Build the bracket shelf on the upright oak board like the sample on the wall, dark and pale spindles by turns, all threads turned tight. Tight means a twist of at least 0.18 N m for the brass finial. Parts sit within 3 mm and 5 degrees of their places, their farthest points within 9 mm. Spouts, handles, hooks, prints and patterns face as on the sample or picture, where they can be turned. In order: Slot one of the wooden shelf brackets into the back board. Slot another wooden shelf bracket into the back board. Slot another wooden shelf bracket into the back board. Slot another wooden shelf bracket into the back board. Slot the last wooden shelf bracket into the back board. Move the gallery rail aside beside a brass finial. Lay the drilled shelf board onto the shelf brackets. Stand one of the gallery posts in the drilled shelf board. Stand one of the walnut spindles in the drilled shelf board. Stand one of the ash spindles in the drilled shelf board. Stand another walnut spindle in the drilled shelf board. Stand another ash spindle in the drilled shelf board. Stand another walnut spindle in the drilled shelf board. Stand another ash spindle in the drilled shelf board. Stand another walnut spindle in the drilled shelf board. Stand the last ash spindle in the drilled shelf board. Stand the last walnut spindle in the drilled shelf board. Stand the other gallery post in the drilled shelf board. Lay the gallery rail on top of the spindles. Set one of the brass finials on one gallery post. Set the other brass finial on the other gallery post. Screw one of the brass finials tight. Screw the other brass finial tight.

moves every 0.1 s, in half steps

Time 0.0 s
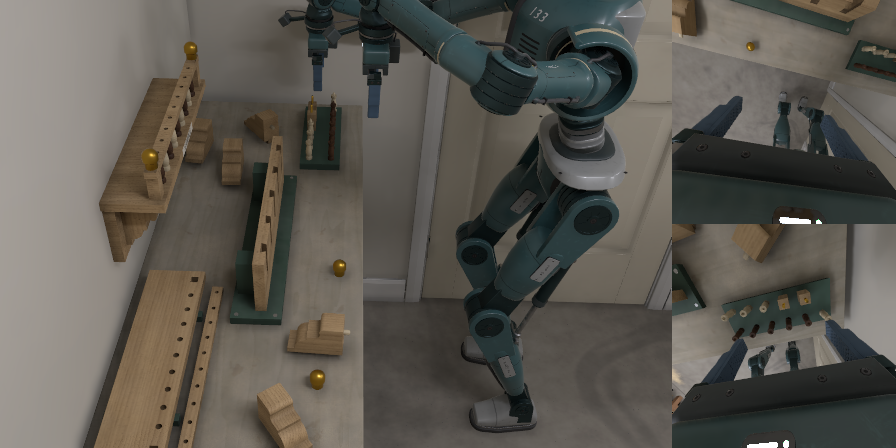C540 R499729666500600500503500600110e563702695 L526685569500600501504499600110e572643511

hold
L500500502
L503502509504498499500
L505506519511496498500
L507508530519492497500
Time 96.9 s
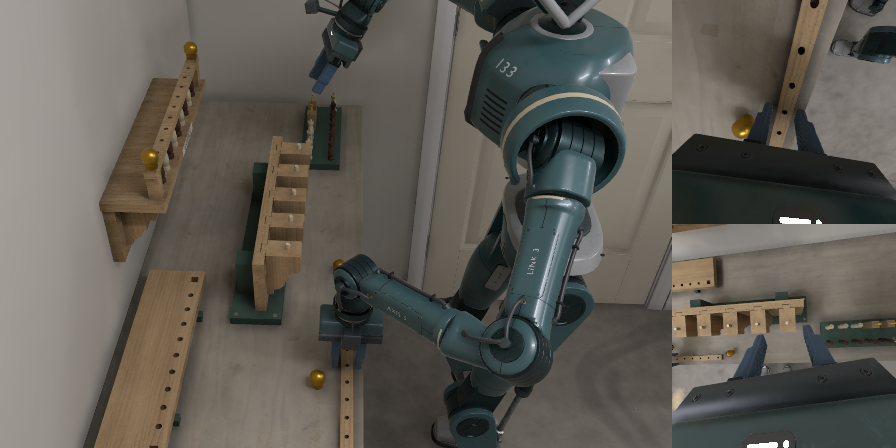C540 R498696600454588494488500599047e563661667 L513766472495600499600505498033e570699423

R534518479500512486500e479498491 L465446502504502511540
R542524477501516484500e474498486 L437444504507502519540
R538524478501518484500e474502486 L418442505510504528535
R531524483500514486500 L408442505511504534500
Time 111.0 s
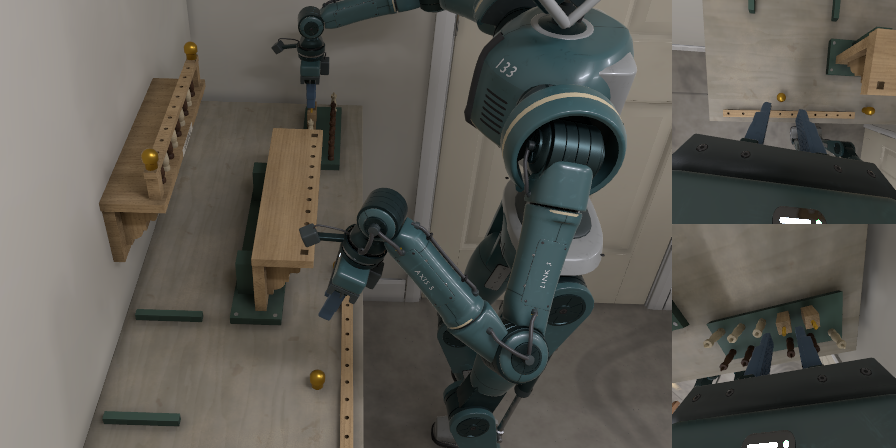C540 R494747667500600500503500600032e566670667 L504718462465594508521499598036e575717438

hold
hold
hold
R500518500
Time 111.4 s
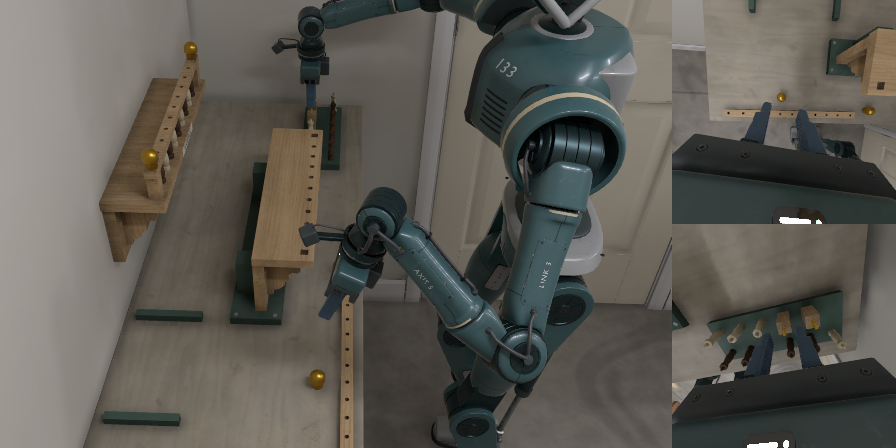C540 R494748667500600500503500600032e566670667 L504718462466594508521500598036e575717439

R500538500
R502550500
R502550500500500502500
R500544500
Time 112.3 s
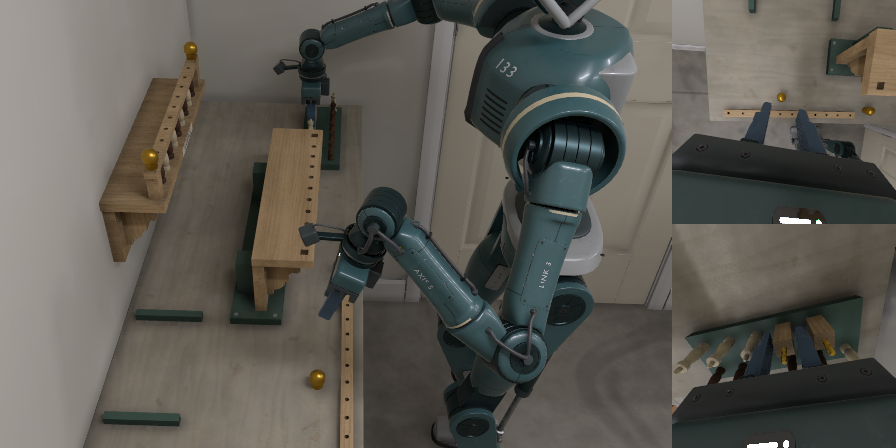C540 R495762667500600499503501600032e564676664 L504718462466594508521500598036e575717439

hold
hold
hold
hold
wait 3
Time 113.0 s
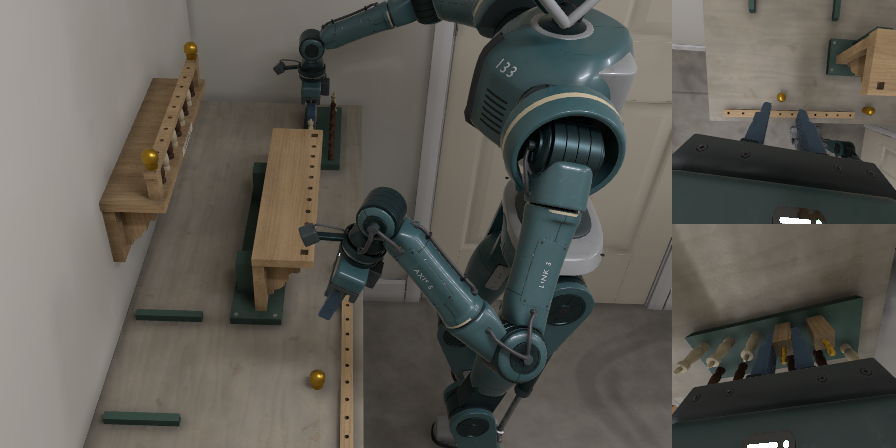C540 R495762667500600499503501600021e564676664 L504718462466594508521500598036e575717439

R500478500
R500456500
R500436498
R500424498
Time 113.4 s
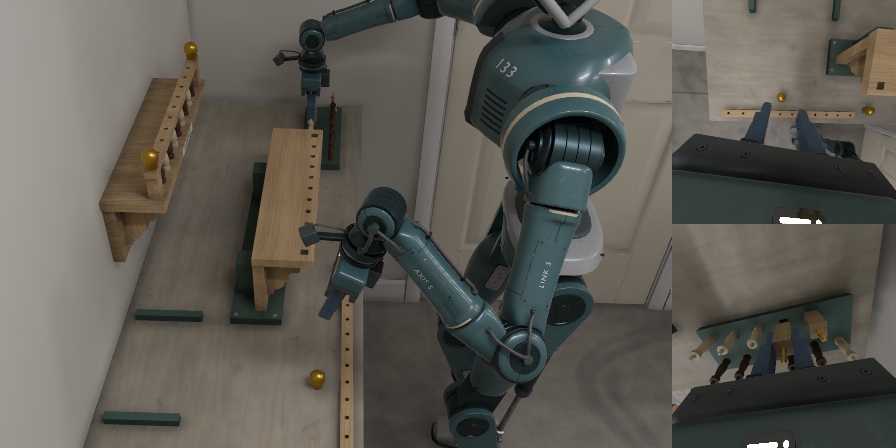C540 R495754667499600499503501600021e566673666 L504718462466594508521500598036e575717439

R499408494e514462514
R500398488e516462513
R501394480e514466510
R502394474e509470508
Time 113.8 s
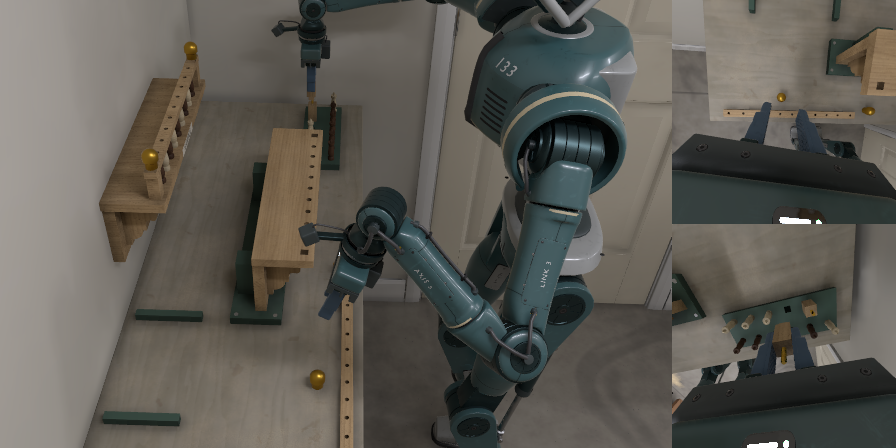C540 R494732665499600499503501600021e569665669 L504717462466594508521500598036e575717439

R500398464e501470504
R499402455e498474502
R499408443
R499414431
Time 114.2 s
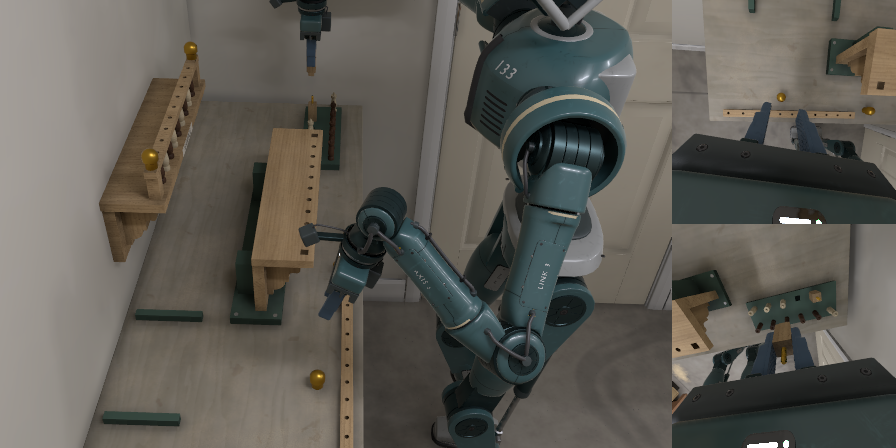C540 R495711655499600500503500600021e569660669 L504718462466594508521500598036e574718439

R499426421
R498438413
R499452405
R498462398
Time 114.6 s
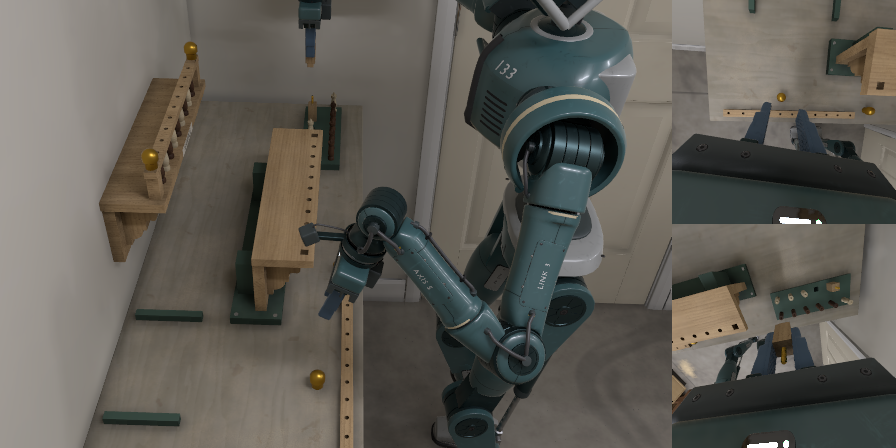C540 R495697637500600500503500600021e562657667 L504717462466594508521500598036e574718439

R499472394
R498482390
R500492391
R500498391e446492459
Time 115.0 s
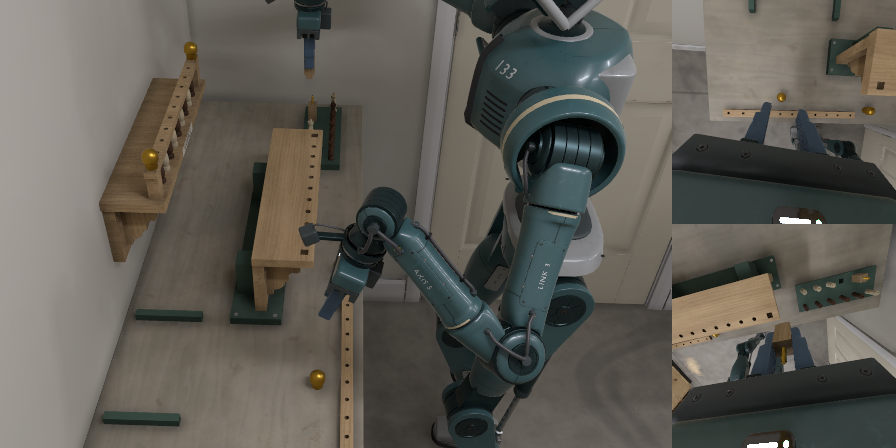C540 R495692613500600500503500600021e551656660 L504718462466594508521500598036e574718439

R500504391
R498510390
R498516390
R497518392
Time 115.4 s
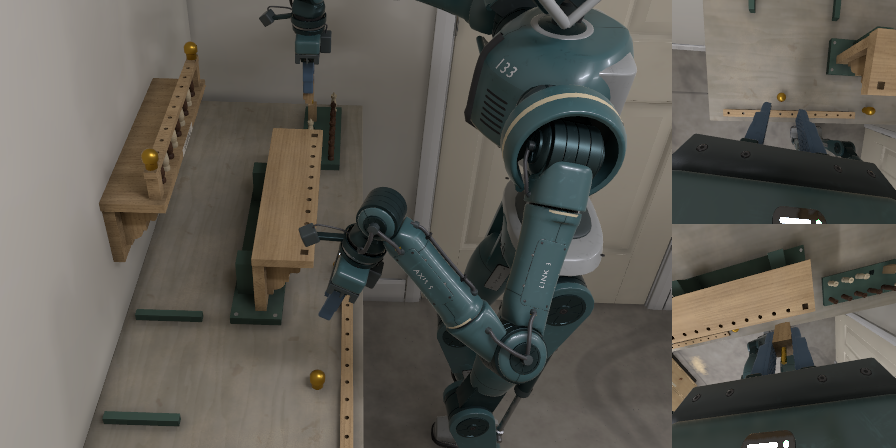C540 R495694590500600500503500600021e539656648 L504718462466594508521500598036e575717439

R499522392
R499526392e453504429
R499528394
R499526394
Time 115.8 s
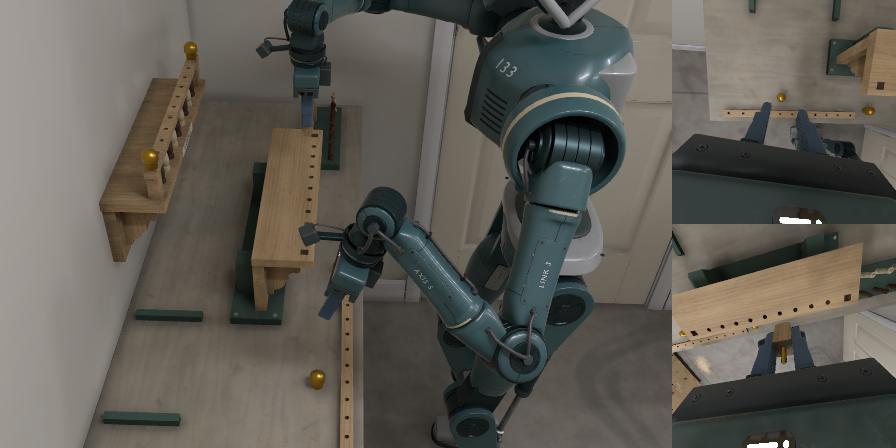C540 R495699569500600500503500600021e528658633 L504717462466594508521500598036e575717439

R499528394
R499528394
R499530394
R499530394
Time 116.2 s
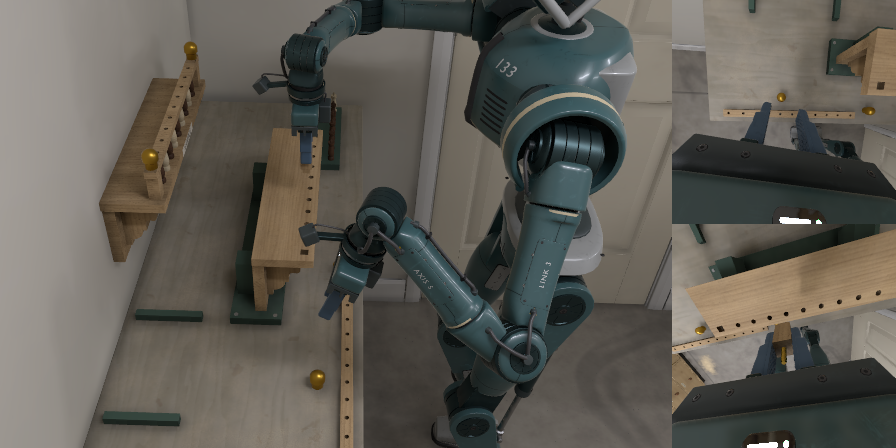C540 R495706543500600500503500600021e522661613 L504718462466594508521500598036e575717439

R499528394e488506403
R499528394e494504400
R498528398e500504399
R499528407
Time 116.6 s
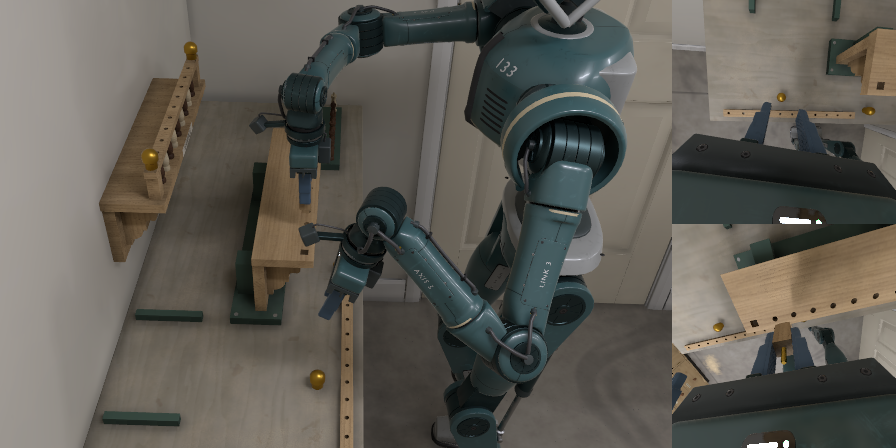C540 R495712521500600500503500600021e520662591 L504718462466594508521500598036e575717439

R500524429
R500520451
R499522471
R498524486
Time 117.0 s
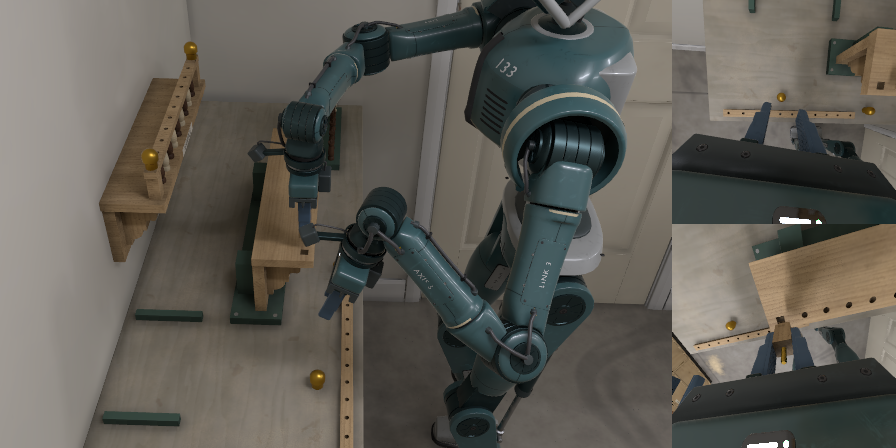C540 R495717509500600500503500600021e523664579 L504718462466594508521500598036e575717439

R499520494
R500512498
hold
hold
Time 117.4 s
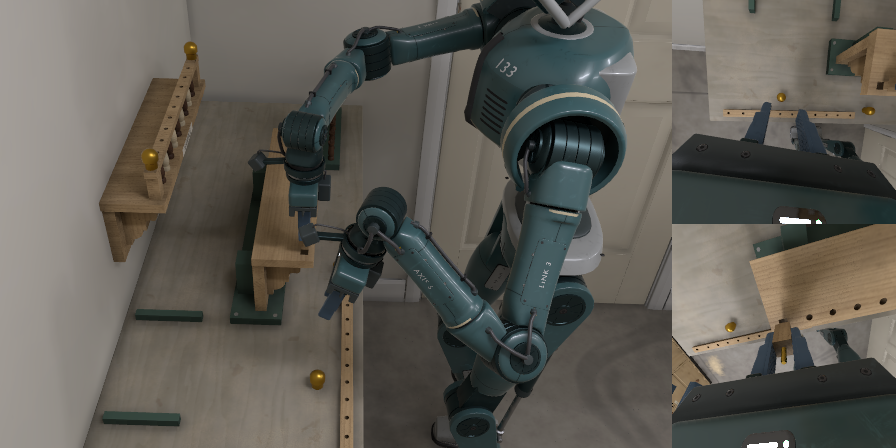C540 R495720508500600500503500600021e523666578 L504718462466594508521500598036e575717439

hold
R498506500
R498512498502498502500
R500516498
R500516500
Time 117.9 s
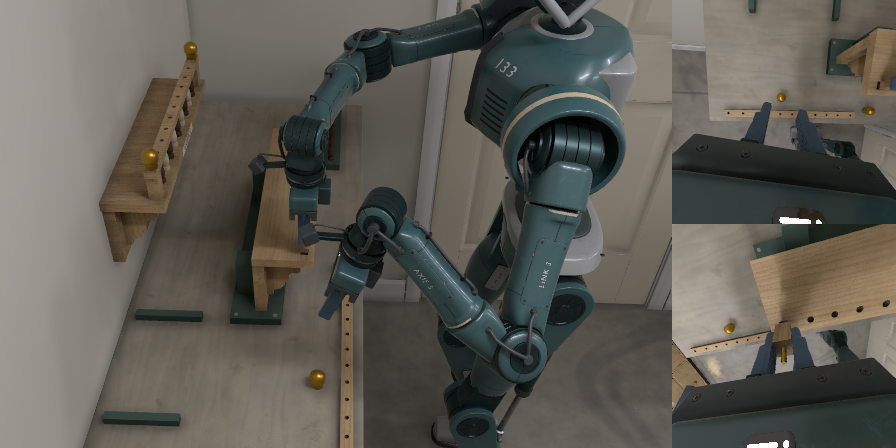C540 R495722508499600500502500600021e523667578 L504718462466594508521500598036e575717439

R500520502
R500522502
R500524500
R500528500
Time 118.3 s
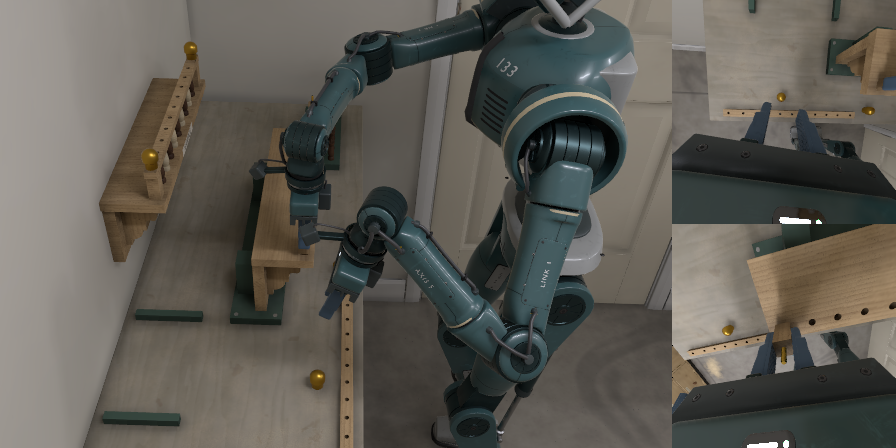C540 R495725508498600500502500600021e524668578 L504717462465594508521500598036e575717439

R500526500
hold
hold
R500510500
R500504500500500500511
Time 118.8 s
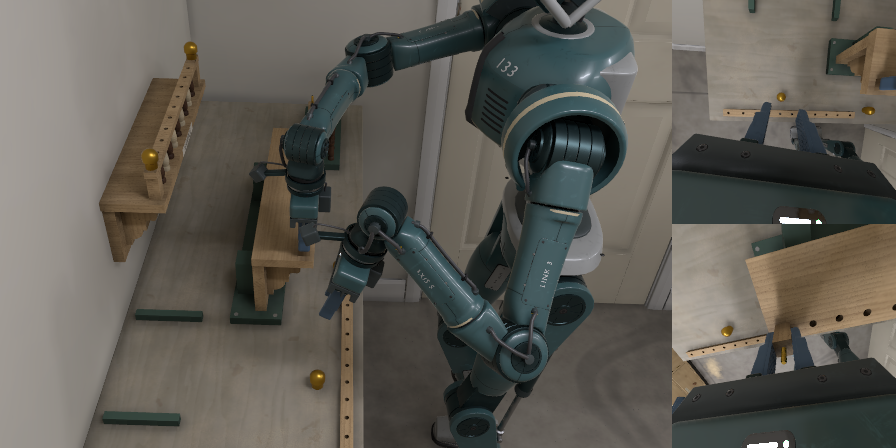C540 R495726508499600500502500600021e524669577 L504718462466594508521500598036e575717439

R500502500
hold
hold
hold
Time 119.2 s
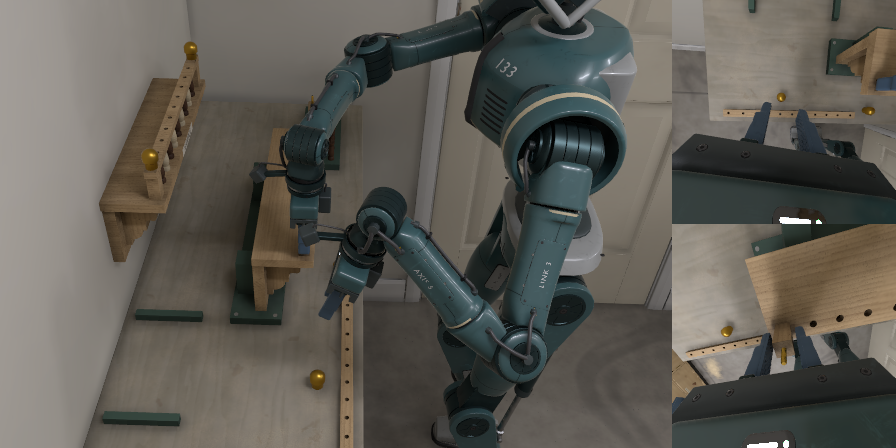C540 R495726508498600500502500600032e524669578 L504717462466594508521500598036e575717439

hold
R500476500
R502454500500500500494e495470505
R516450503
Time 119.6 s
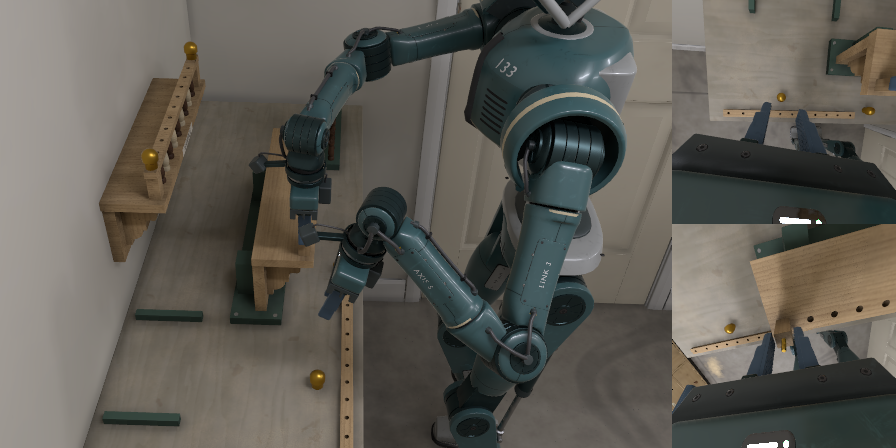C540 R495720508498600500502500600026e523666578 L504717462466594508521500598036e575717439

R533460509
R554486531
R568512558
R566526580
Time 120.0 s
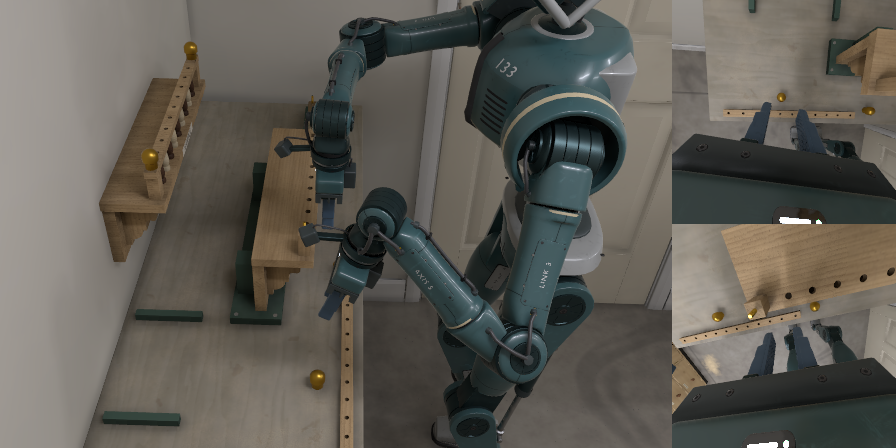C540 R507718517498600500502500600026e521666589 L504718462466594508521500598036e575717439

R554528592
R542526600e506514600
R538526603e513510604
R531524604e521508605
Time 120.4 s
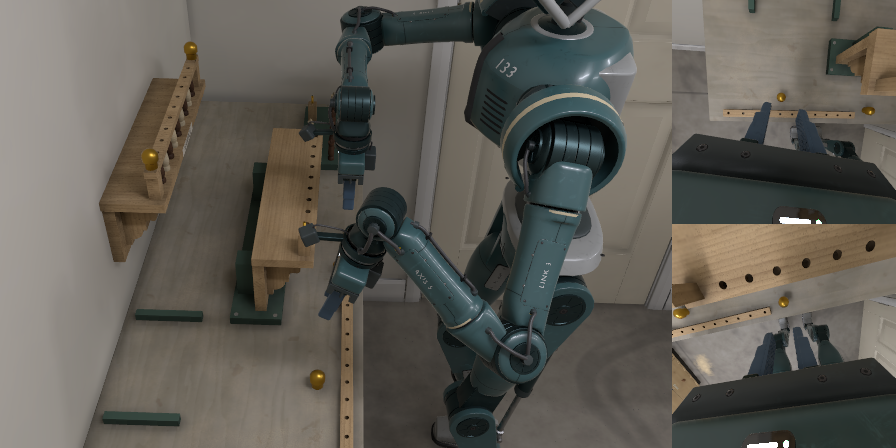C540 R516724538498600500502500600026e522669611 L504718462466594508521499598036e575717439

R527524606
R523524607
R521522607500500498500
R519520606
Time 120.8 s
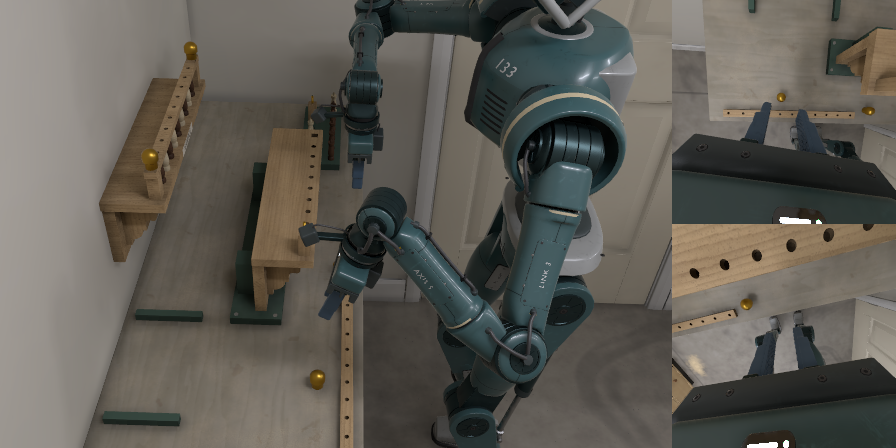C540 R521728561499600499502501600026e530671633 L504718462466594508521499598036e575717439

R517520608
R515522608502500498500
R511522607e575486585
R508520609
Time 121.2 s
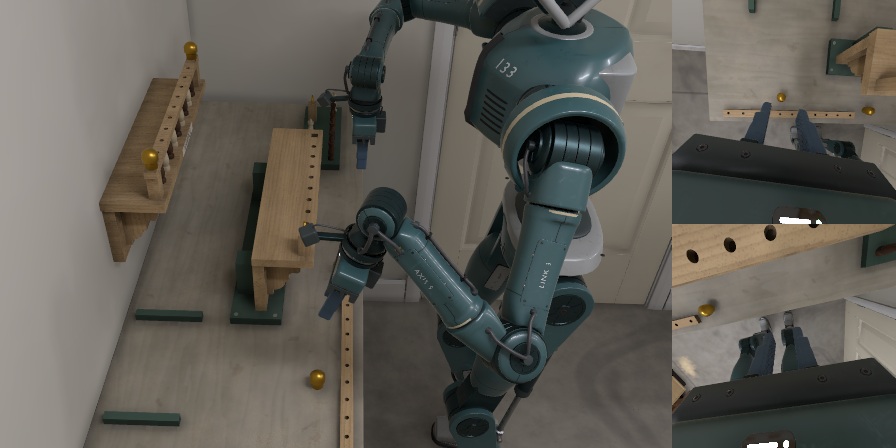C540 R523732581499600500502500600026e546670653 L504718462466594508521500598036e575717439

R504518608
R501522608500500498500
R495522607
R487520605
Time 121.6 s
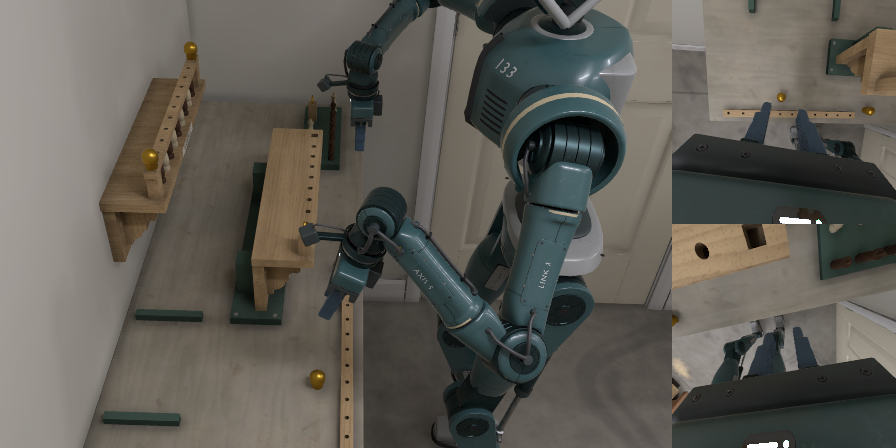C540 R523737605500600499502501600026e564667667 L504717462466594508521500598036e575717439

R477518606
R463518601
R452520593
R441522573e488496496
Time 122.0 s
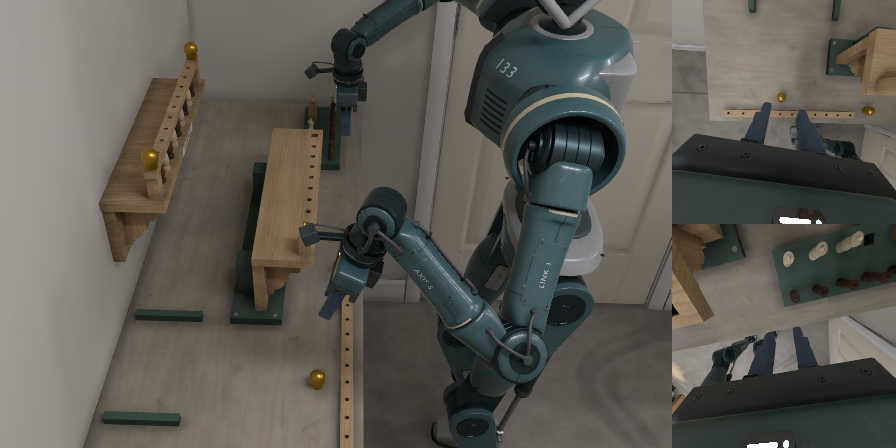C540 R514742628500600499503501600026e573665671 L504717462466594508521500598036e575717439

R439524551
R459530526500500500500
R487536508
R500524500
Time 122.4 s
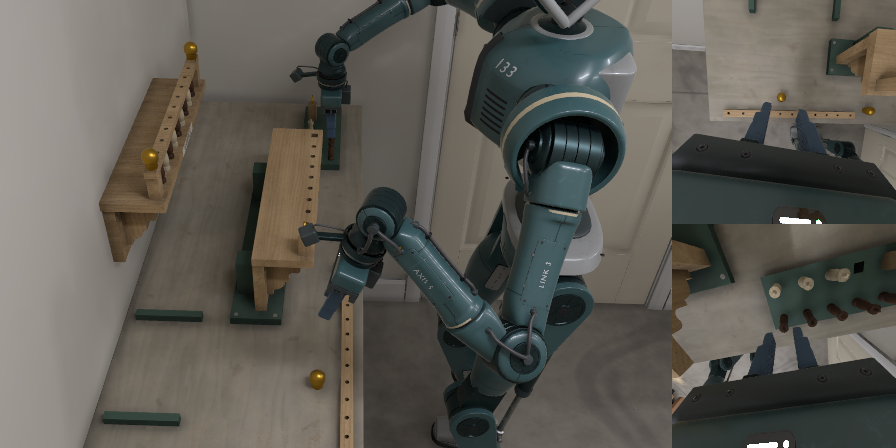C540 R507748633501600499503501600026e569667669 L504718462466594508521500598036e575717439

hold
hold
R500500500
R500504500
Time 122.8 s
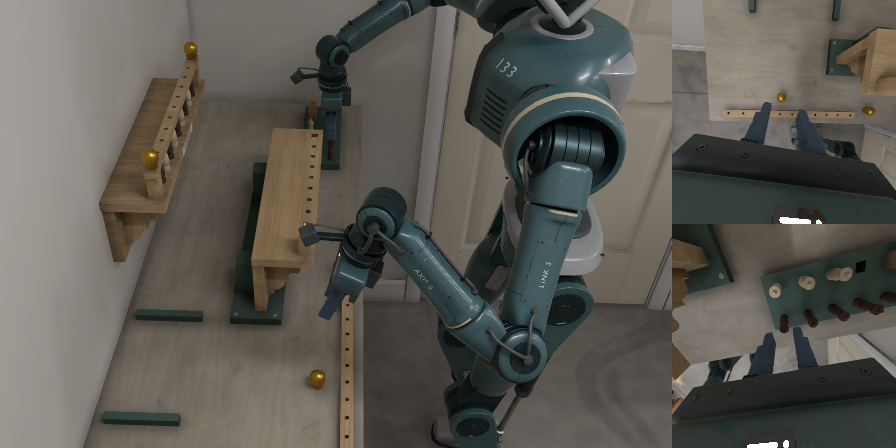C540 R507749633500600499503501600026e569667669 L504718462466594508521500598036e575717439

R500518500
R500536500
R500548500
R500550500
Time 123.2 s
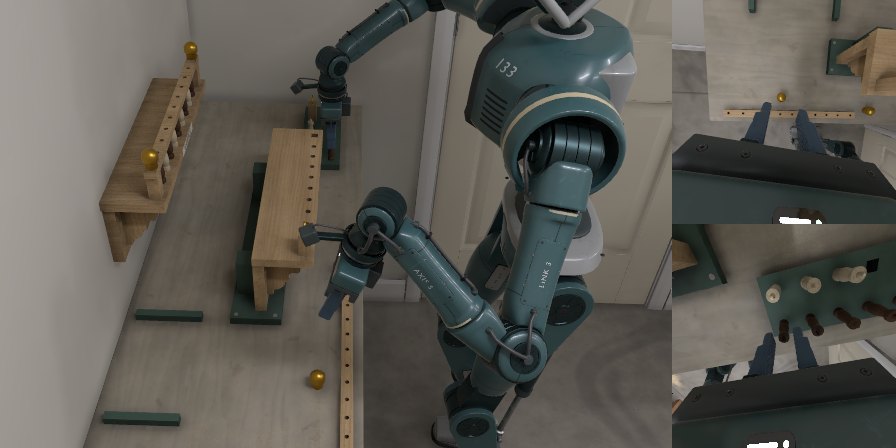C540 R507757633500600499503501600026e567670668 L504718462466594508521500598036e575717439

R500546500
R500536500
R500520498
R500506500
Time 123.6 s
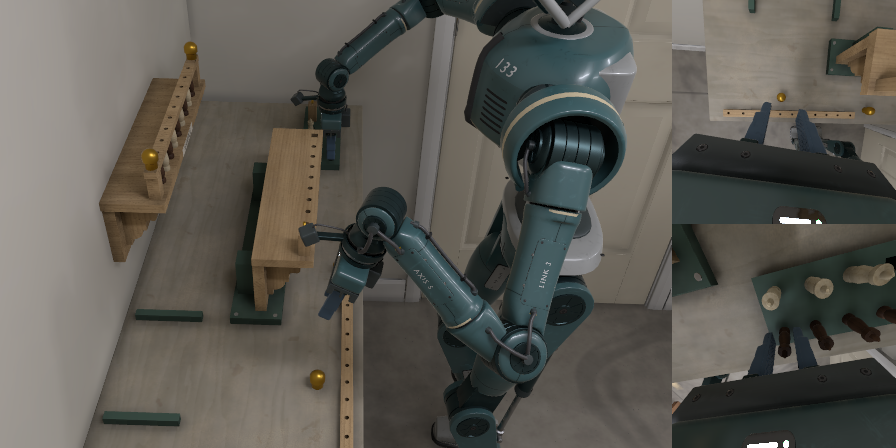C540 R507763633500600499503501600026e566673666 L504718462466594508521500598036e575717439

hold
R500500500500502500474
hold
hold
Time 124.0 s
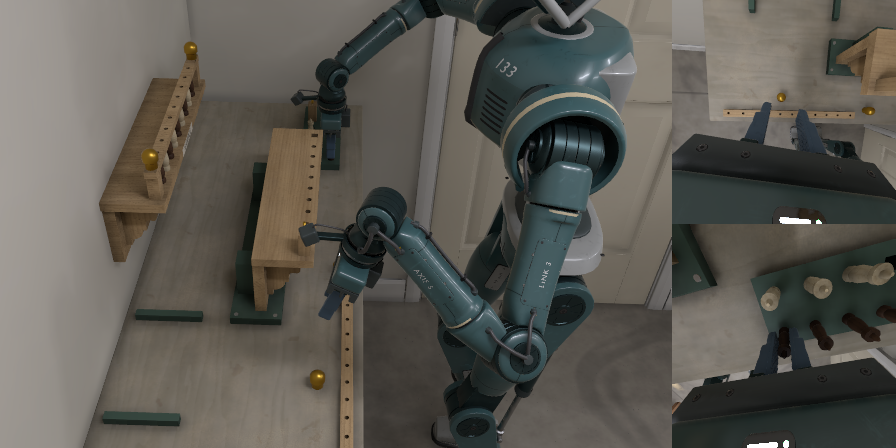C540 R507763633500600499504501600015e566673666 L504718462466594508521500598036e575717439

hold
hold
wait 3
R500480500
R505460497
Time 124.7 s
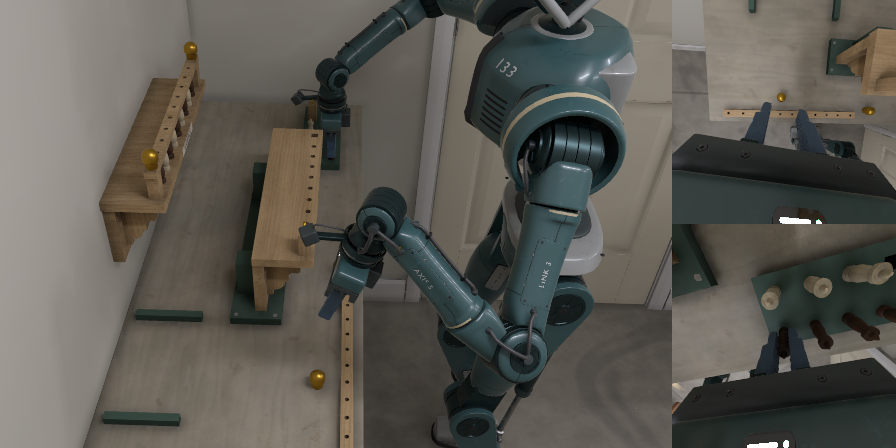C540 R507762633500600499503501600014e566672666 L504718462466594508521500598036e575717439

R526458476
R548468453
R554472432
R548470417e492492499
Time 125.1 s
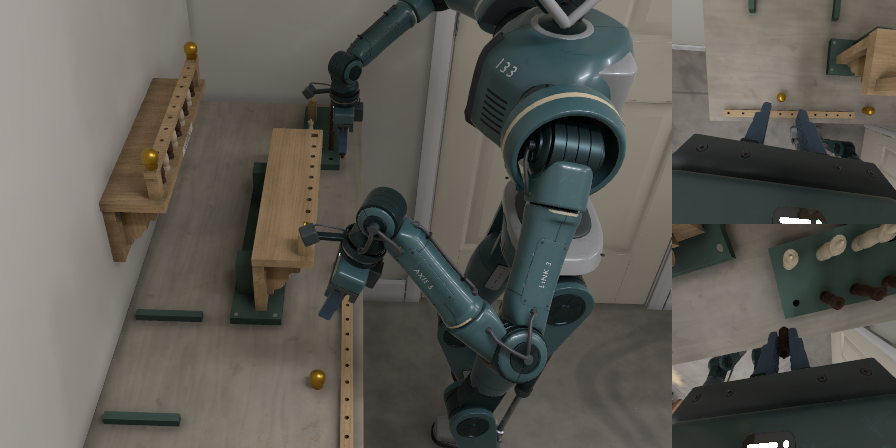C540 R516754624500600500504500600014e570670668 L504717462466594508521500598036e575717439

R536468405
R524468403
R515468399
R506466400
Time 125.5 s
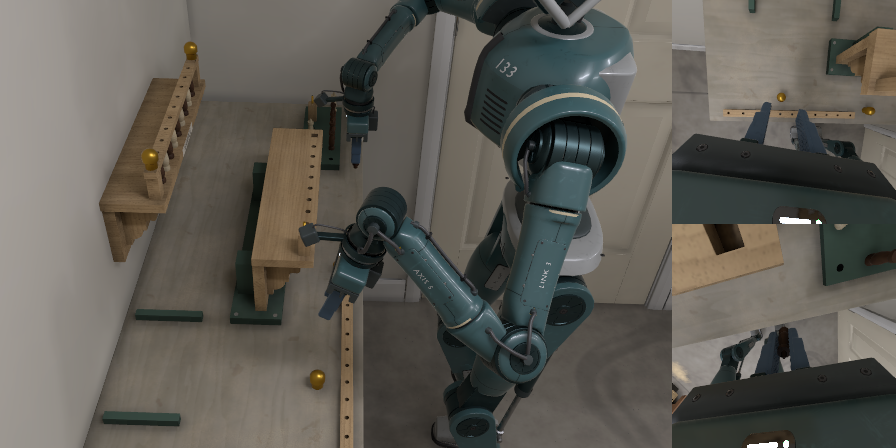C540 R522747603500600500504500600014e561671664 L504718462466594508521500598036e575717439

R500466399
R497466398
R494466400e424504435
R492466399
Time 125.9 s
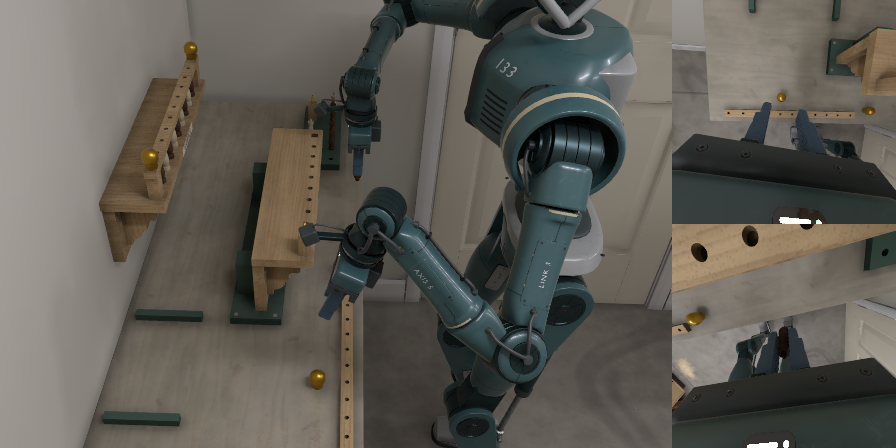C540 R521739582500600500503500600014e546674652 L504718462466594508521500598036e575717439

R488466401
R486466400
R482466402
R480466401
